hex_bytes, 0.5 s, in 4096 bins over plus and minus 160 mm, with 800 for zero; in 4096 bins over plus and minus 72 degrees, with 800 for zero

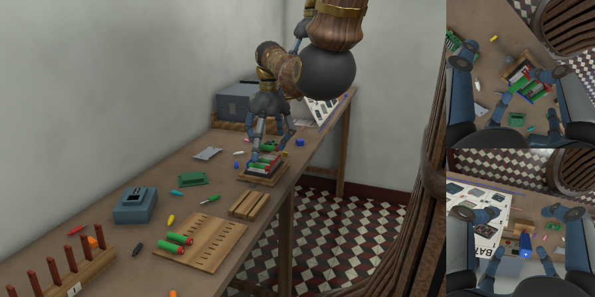R 330 236 1378, 0 100 0, -87 0 -49, 121, tips 0 -70 179, 70 0 179, 0 70 179, -70 0 179. L 128 423 1034, 0 100 0, 89 0 -46, 59, tips 0 39 179, 116 0 177, 0 -40 179, -119 0 176. Base. Camera 513, -2 39 92, 100 5 0

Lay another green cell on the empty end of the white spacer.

8008008008008008006168008008008008008008008008008008008007F87F08D480C80380EC53800800800800800800800800800800800800800800800
